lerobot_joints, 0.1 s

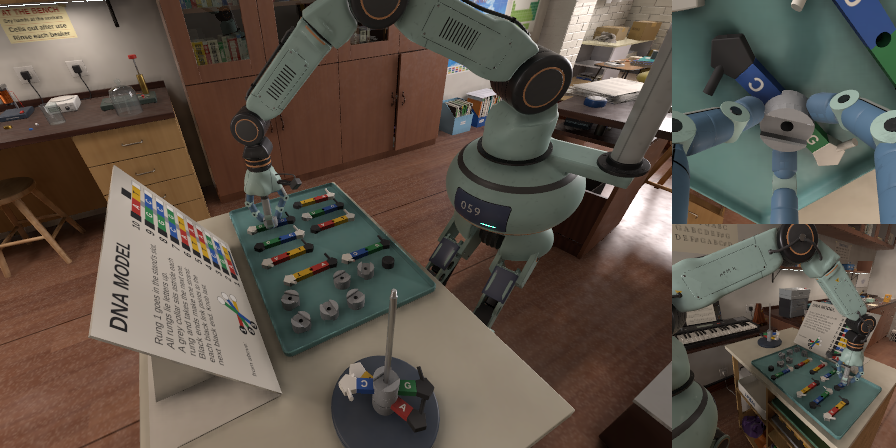R joints 37 49 79 9 43 -44, 445 -363 31, 1 0 -100, 100 2 1, 32, tips 0 -23 146, 22 12 147, -20 12 146. Torso joints 215. Base. Camera 754 290 520, -51 -62 -60, -75 66 -5
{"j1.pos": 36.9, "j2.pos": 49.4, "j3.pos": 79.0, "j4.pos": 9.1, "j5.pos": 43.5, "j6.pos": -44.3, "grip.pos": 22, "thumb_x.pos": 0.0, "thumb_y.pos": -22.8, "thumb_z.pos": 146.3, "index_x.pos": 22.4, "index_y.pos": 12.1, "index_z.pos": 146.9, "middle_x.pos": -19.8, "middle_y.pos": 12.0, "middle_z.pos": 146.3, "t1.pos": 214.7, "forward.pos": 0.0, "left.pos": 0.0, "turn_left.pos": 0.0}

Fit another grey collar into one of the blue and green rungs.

{"j1.pos": 36.9, "j2.pos": 49.5, "j3.pos": 79.0, "j4.pos": 9.0, "j5.pos": 43.4, "j6.pos": -44.2, "grip.pos": 11, "thumb_x.pos": 0.0, "thumb_y.pos": -19.3, "thumb_z.pos": 145.5, "index_x.pos": 17.0, "index_y.pos": 8.9, "index_z.pos": 144.9, "middle_x.pos": -16.7, "middle_y.pos": 10.1, "middle_z.pos": 145.3, "t1.pos": 214.7, "forward.pos": 0.1, "left.pos": 0.0, "turn_left.pos": 0.0}
